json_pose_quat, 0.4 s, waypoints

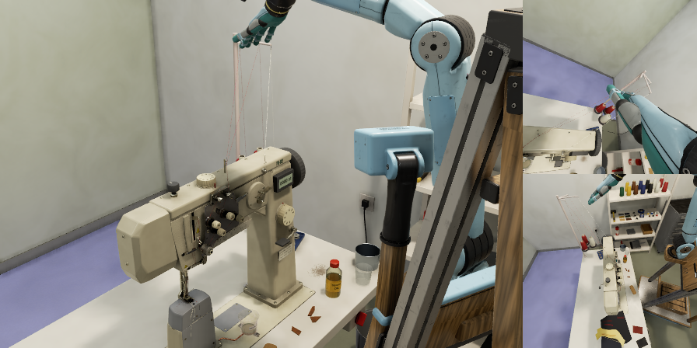R 721 154 759, 0 0 -100, 100 0 0, 28, tips 59 101 76, 26 138 104, 5 150 105, -17 142 100, -38 118 91. Camera -500 757 1054, 82 -40 -41, -44 -90 0
{"arm": {"position": [0.721, 0.154, 0.759], "rotation": [0.001, -0.707, -0.707, 0.001], "gripper": 0.028, "thumb": [0.059, 0.101, 0.076], "index": [0.026, 0.138, 0.104], "middle": [0.005, 0.150, 0.105], "ring": [-0.017, 0.142, 0.100], "little": [-0.038, 0.118, 0.091]}}

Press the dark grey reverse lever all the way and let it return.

{"arm": {"gripper": 0.000, "thumb": [0.033, 0.080, 0.094], "index": [0.029, 0.110, 0.121], "middle": [0.005, 0.039, 0.068], "ring": [-0.010, 0.037, 0.062], "little": [-0.022, 0.036, 0.062]}}
